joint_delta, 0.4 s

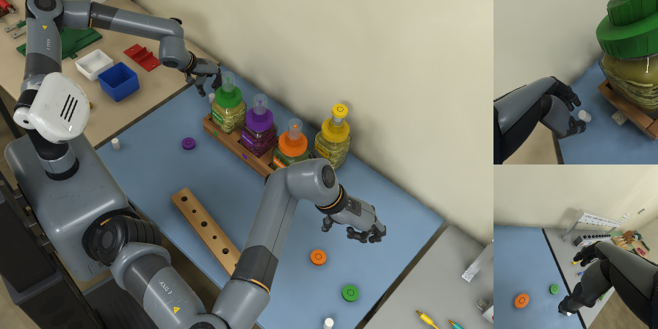R joints 131 113 -121 129 71 -85 82, 499 -420 251, -1 -1 -100, 71 -70 0, 85, tips 17 -4 124, 28 97 125, 6 98 124, -13 40 66. L joints 94 88 -105 104 -103 40 -134, 578 276 64, 0 -1 -100, -100 0 0, 30, tips 16 -24 123, 26 -70 125, 6 -70 124, -13 -40 67. Torso joints 549. Base. Camera -1 -706 1207, 35 47 -81, 81 -58 1

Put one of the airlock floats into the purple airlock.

R500499500499500501500500t500500500i500499500m500500500r500500499 L502475476479491478513495t501496500i500502500m500501500r500500500 B500500500
